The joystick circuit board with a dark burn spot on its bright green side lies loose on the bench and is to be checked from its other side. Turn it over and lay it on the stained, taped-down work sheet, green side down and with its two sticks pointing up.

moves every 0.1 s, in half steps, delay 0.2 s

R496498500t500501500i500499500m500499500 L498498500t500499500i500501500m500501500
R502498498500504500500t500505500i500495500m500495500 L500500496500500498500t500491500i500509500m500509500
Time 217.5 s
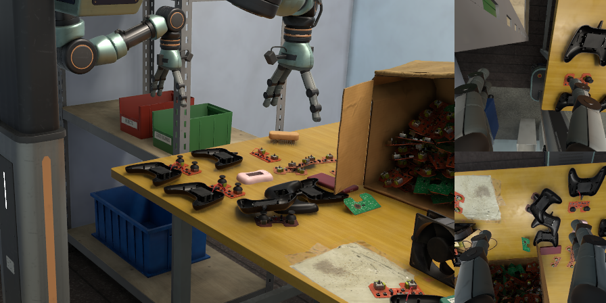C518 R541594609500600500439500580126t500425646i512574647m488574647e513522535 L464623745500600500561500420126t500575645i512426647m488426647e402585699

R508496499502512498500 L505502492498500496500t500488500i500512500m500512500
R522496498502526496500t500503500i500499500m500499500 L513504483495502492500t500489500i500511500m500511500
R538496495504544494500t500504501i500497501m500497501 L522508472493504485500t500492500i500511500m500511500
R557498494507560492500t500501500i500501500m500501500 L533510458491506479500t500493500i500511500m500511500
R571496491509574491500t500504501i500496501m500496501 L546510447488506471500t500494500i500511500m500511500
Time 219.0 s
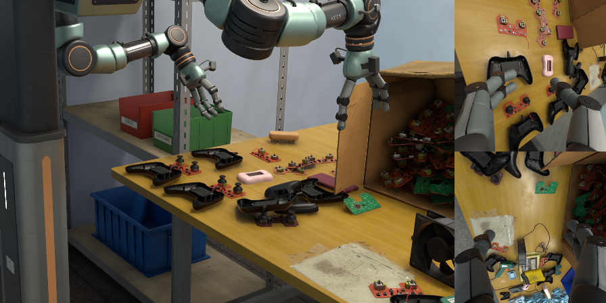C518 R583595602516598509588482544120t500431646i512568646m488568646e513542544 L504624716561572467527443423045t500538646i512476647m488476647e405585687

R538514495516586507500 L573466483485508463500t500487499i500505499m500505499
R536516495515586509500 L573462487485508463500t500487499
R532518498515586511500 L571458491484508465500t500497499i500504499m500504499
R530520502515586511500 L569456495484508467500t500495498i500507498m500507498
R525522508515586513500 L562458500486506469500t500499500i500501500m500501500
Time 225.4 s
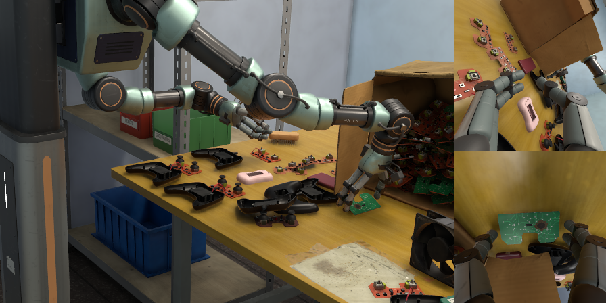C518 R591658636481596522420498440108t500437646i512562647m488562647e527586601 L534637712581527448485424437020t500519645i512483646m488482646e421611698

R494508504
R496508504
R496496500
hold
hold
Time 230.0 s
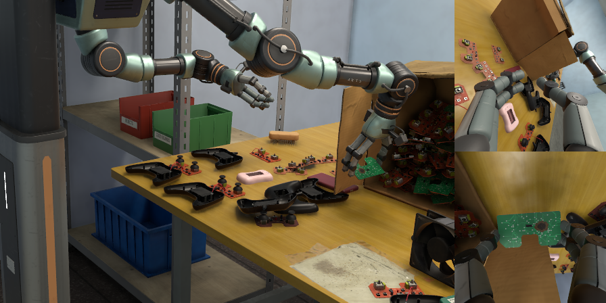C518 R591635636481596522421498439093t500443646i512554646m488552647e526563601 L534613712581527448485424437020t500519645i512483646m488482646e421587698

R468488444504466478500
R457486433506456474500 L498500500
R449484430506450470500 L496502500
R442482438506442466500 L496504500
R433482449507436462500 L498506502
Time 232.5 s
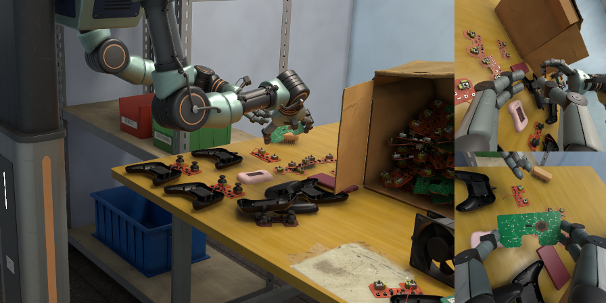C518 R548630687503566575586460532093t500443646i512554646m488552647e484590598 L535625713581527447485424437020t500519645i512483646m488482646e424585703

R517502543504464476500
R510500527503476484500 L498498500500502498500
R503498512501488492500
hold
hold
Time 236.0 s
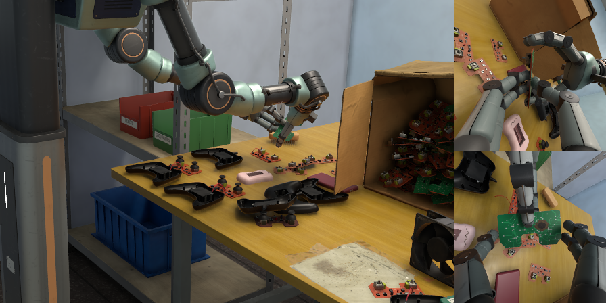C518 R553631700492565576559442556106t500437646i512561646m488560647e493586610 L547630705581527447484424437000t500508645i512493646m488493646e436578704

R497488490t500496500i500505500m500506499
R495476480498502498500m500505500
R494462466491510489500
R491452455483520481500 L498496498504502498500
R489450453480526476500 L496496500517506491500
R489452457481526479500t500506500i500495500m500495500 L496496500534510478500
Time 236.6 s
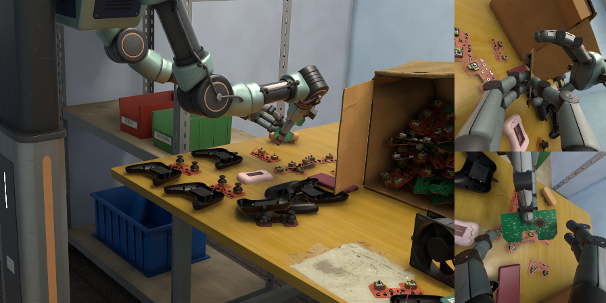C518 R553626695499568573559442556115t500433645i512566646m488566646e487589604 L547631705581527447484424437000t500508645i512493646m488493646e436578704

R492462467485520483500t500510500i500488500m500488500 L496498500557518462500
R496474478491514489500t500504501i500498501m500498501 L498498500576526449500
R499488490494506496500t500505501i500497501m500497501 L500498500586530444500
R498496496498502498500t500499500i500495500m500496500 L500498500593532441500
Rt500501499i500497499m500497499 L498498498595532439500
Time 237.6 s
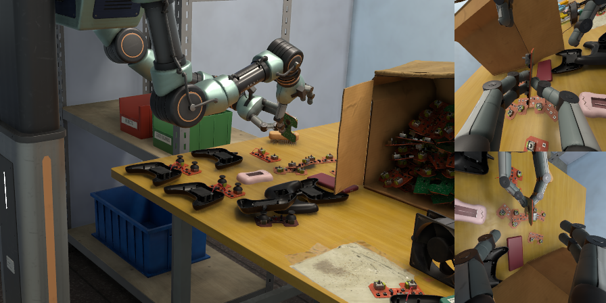C518 R552617686522576562560440553095t500443646i512555646m488555647e477592603 L547631704581527447443562445000t500508645i512493646m488493646e436578704

Rt500501500i500499500m500499500 L496496500595532437500
Rt500505500i500497500m500496500 L496496500595532439500
Rt500499500i500503500m500502500 L496498500588530444500
L498498498580526448500
Rm500502500 L498498500559520460500
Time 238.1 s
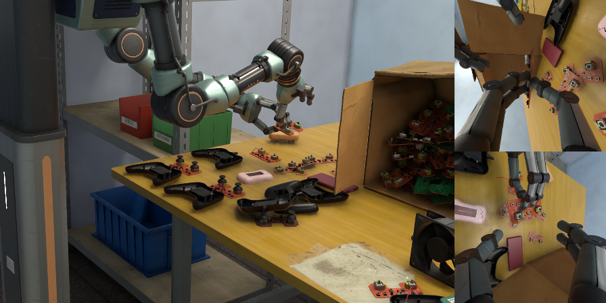C518 R552617686522576562560440553087t500447646i512551647m488552647e477592603 L547630705580527447492593535000t500508645i512493646m488493646e436578704

L498498500544516471500
L498496500523508486500
hold
hold
hold
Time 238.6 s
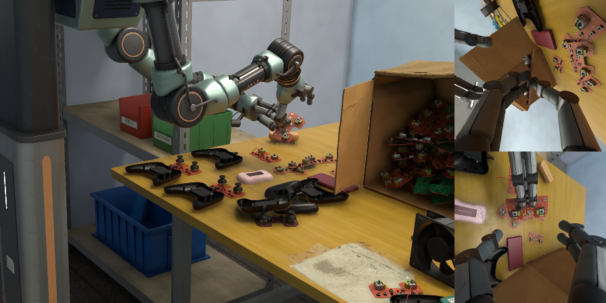C518 R552617686522576562560440553091t500445646i512554647m488553647e477592603 L547631705581527447516576563000t500508645i512493646m488493646e436578704

hold
R498504504502500502500
R499514512502502506500
R504528524505504510500 Li500510496m500511494
R506538534507504513500
R505544538507502511500
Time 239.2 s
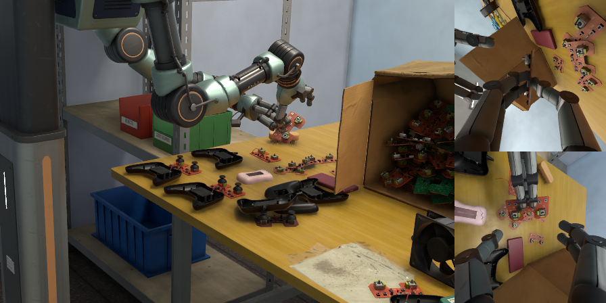C518 R552619688520576562562441552091t500445646i512554647m488553647e478591604 L547630704581527447516576563000t500508645i512493646m488493646e436578704

R503544538505502508500
R502534530
R501520518
R499506508
R498502502
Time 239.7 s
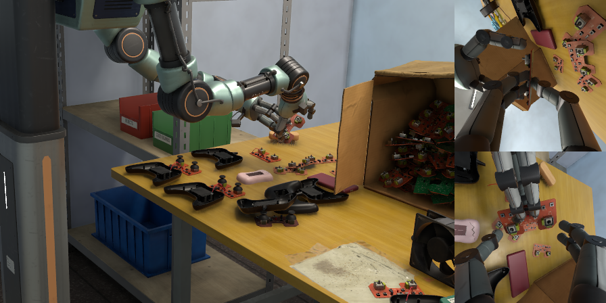C518 R554630697516574565567444548091t500445646i512554647m488553647e481590610 L547631705581527447516576563000t500508645i512493646m488493646e436578704

R498498500
Rt500502500
Rt500505500i500497500m500497500
hold
Rt500511500i500488500m500489500
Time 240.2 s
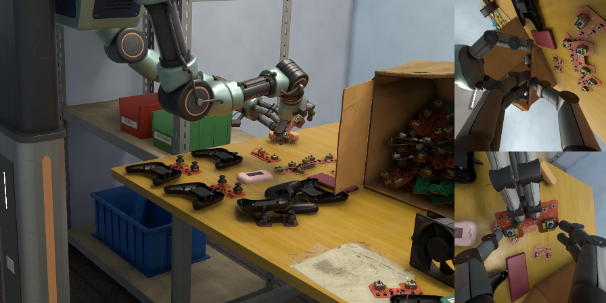C518 R554631697516574565567444548089t500447646i512554647m488553647e481590611 L547630704581527447516576563000t500508645i512493646m488493646e436578704

Ri500488500m500488500
Rt500508500i500488500m500488500
Rt500496500i500499500m500501500
Rt500501500i500496500m500502500
Rt500503500i500495500m500501500
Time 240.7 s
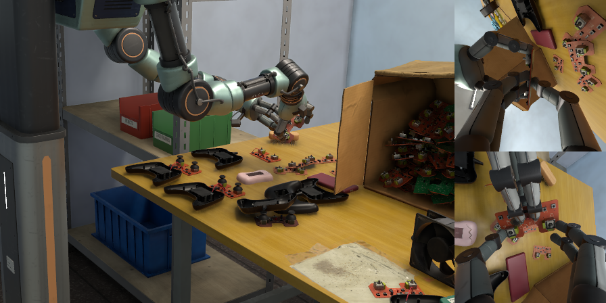C518 R554631697516574565567444548075t500451646i512548647m488540647e481590611 L547631705581527447516576563000t500508645i512493646m488493646e436578704

Ri500496500
Rt500507500i500493500m500495500
Ri500492500
Rt500507500
Ri500491500m500497500
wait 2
Lt500493497i500505498m500506498
Lt500499500i500501500m500501500
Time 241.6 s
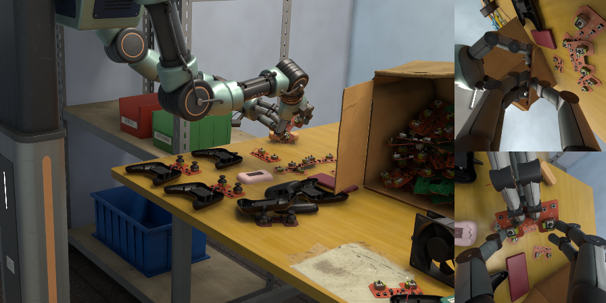C518 R554631697516574565567444548073t500452646i512548647m488537647e481590611 L547630705581527447516576563000t500508645i512493646m488493646e436578704

Lt500502500i500498500m500499500
Lt500503500i500497500m500497500
Lt500503499i500496499m500496499
Lt500503500i500496500m500496500
Li500496500
Lt500502501m500497501
L492496503t500508500i500492500m500492500
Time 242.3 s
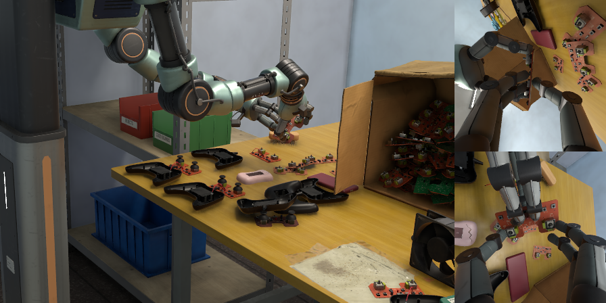C518 R554631697516574565567444548073t500452646i512548647m488537647e481590611 L547631705581527447516576563008t500513645i512488646m488488646e436578704

L481492511
L466488520t500506500m500494500
L454484525
R496496496 L452482527
R493496489498498500500 L458484525
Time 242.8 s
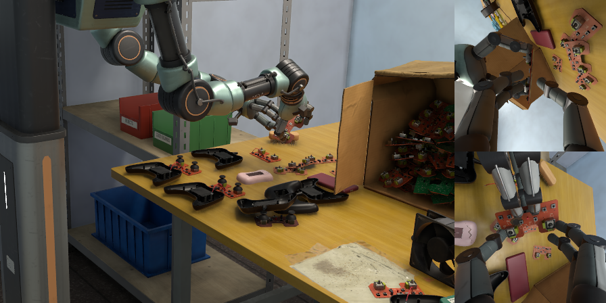C518 R554631697516574565567444548073t500452646i512548647m488537647e481590611 L542629708581527447515576563023t500520645i512480646m488481646e430582703

R486496475494496500500 L469488518
R481494459490494497500 L481492511
R476492438488490497500 L488494505
R472492420484486497500 L494494502
R471490404480484497500
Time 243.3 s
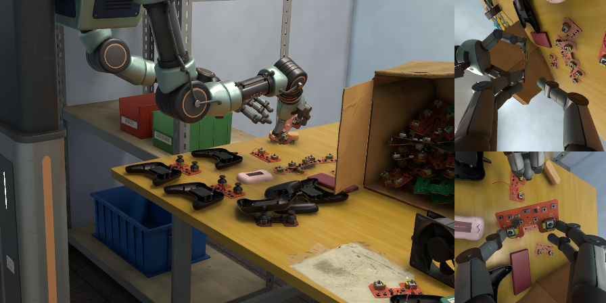C518 R550630689514578561564446554073t500452646i512548647m488537647e478591605 L535626713581527447515576563023t500521645i512480646m488480646e424585703

R476488394476484494500
R484490391476482494500
R492492385474482496500
R502494386474482496500
R510494390476482496500
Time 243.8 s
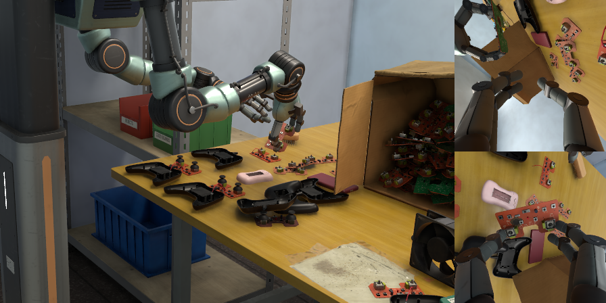C518 R545628662510588546553456573073t500452646i512548647m488537647e480590584 L534626713581527447516576563023t500521645i512480646m488480646e424585703

R514496389476482496500
R518500389478484496500
R524504389480484497500
R526506392480486497500
R528508390480486497500
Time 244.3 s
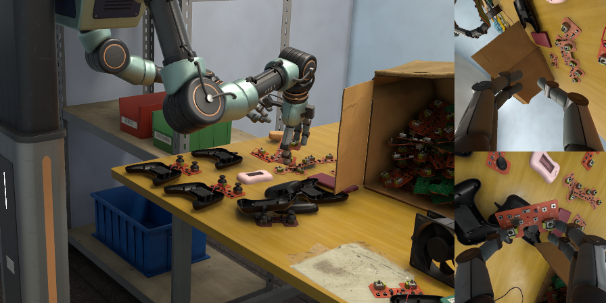C518 R549628636507595531541469586073t500452646i512548647m488537647e490579559 L535626713581527447516576563023t500521645i512480646m488480646e424585703

R530510392482488497500
R530514394484488497500
R530518396484490497500
R530520392484490497500
R530522394486490497500
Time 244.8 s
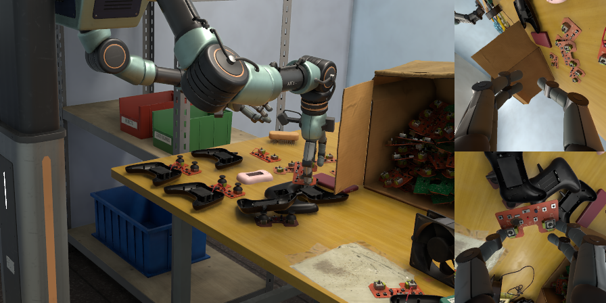C518 R557631608507598516529482594073t500452646i512548647m488537647e498559540 L535626712581527447516576563023t500521645i512480646m488480646e424585703

R528528394488490497500
R526532396490492497500
R521536397492494497500
R517540397492496497500
R511546401492496497500
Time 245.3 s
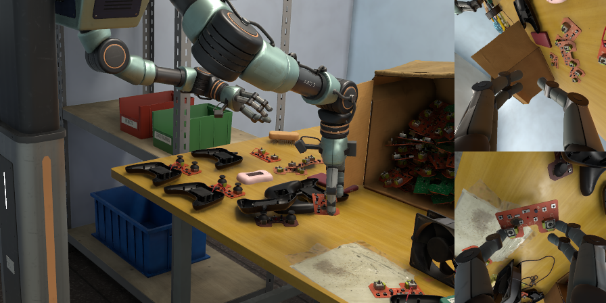C518 R565639580508599507521492597073t500452646i512548647m488537647e502546534 L535626713581527447516576563023t500521645i512480646m488480646e424585703

R506548412494496498500
R500550422
R496544438496498500500
R495530458
R494518473
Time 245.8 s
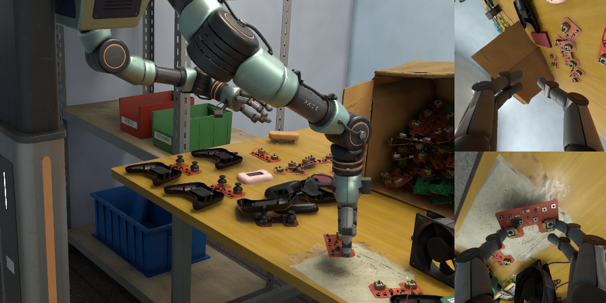C518 R567653555509600502518496598073t500452646i512548647m488537647e498551534 L535626712581527447516576563023t500521645i512480646m488480646e424585703

R495510486
hold
hold
hold
hold
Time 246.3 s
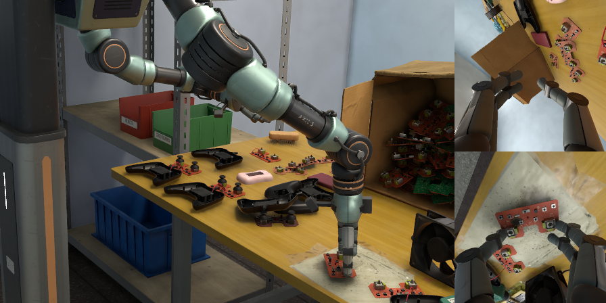C518 R567656552509600502518497598073t500452646i512548647m488537647e497553535 L535626713581527447516576563023t500521645i512480646m488480646e424585703

hold
R496496502
hold
hold
R498496500
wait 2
R496502500500500498500
R496506500
R494510500
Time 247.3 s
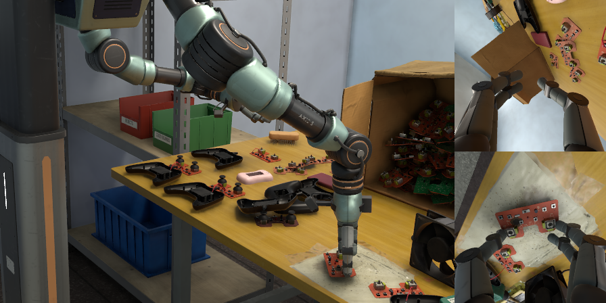C518 R567656552510600502518497598073t500452646i512548647m488537647e497553535 L535626713581527447516576563023t500521645i512480646m488480646e424585703

R496508500
R498506500
R498506502
R498508502
R498508500
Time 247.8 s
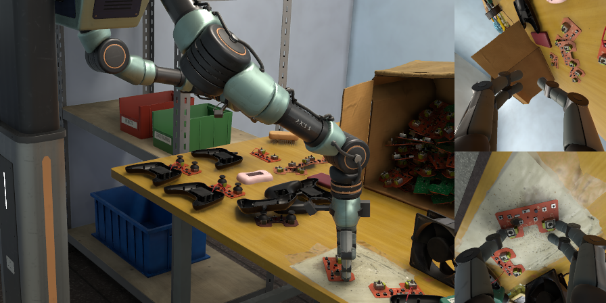C518 R567659552510599502518497598073t500452646i512548647m488537647e496556537 L535626713581527447516576563023t500521645i512480646m488480646e424585703

R496496500
hold
hold
R500498500
hold
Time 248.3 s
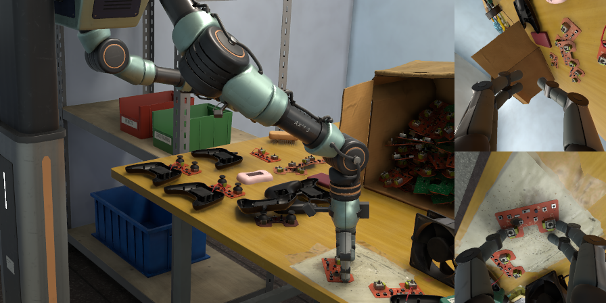C518 R566659552510599502518497598073t500452646i512548647m488537647e496556537 L535626713581527447515576563023t500521645i512480646m488480646e424585703

hold
Rt500504500i500493500
Rt500501500i500498500
Rt500499500i500501500m500501500
Rt500498500i500502500m500503500
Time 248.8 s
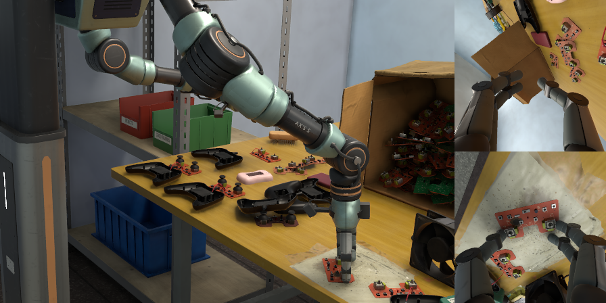C518 R567659552510599502518497598073t500452646i512548647m488537647e496556537 L535626713581527447516576563023t500521645i512480646m488480646e424585703

Rt500496500i500503500m500504500
Rt500495500i500505500m500506500
Rt500491500i500507500m500515500
Rt500491500i500503500
Rt500493499
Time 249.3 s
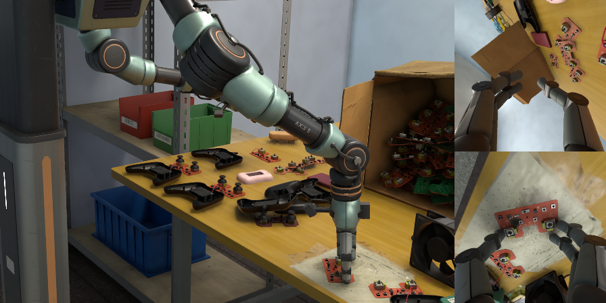C518 R567659552510599502518497598082t500448646i512552647m488542647e496556537 L535626713581527447516576563023t500521645i512480646m488480646e424585703

Rt500496499
R498494500t500494499i500503500m500505500
R498486500i500505500m500506500
R498474502t500499501
R498462504t500503501
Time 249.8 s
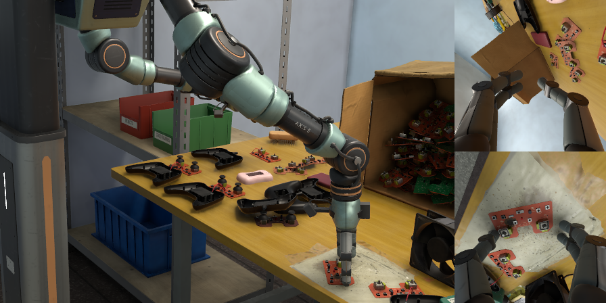C518 R567659552510599502518497598101t500437645i512556647m488555647e496555536 L535626713581527447516576563023t500521645i512480646m488480646e424585703

R501446510
R504430526
R505424540
R505430544
R503448538502500500500
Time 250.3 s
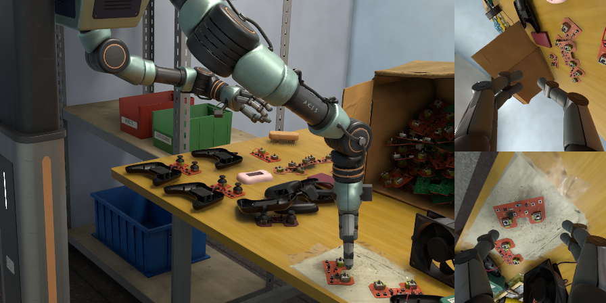C518 R568645556510599501518497598103t500439646i512559647m488559647e503538531 L535626712581527447516576563023t500521645i512480646m488480646e424585703

R500472522
hold
hold
hold
hold
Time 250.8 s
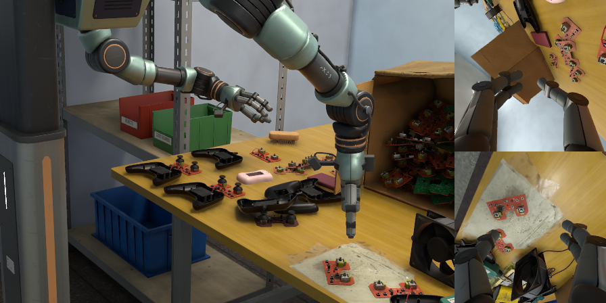C518 R569638562510599502518496598103t500439646i512559647m488559647e509529531 L535626713581527447516576563023t500521645i512480646m488480646e424585703

hold
hold
hold
hold
hold
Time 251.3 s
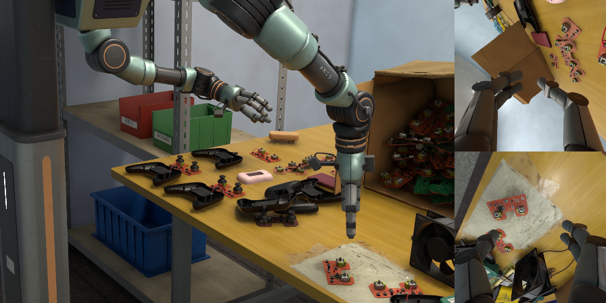C518 R569638562510599502518496598103t500439646i512559647m488559647e508529531 L535626713581527447516576563023t500521645i512480646m488480646e424585703

hold
hold
hold
hold
hold
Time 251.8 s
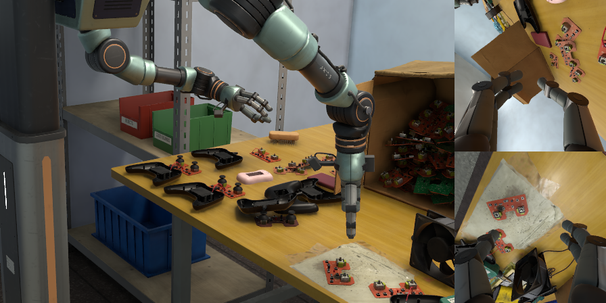C518 R569638562510599502518496598103t500439646i512559647m488559647e508529531 L535626713581527447516576563023t500521645i512480646m488480646e424585703

done
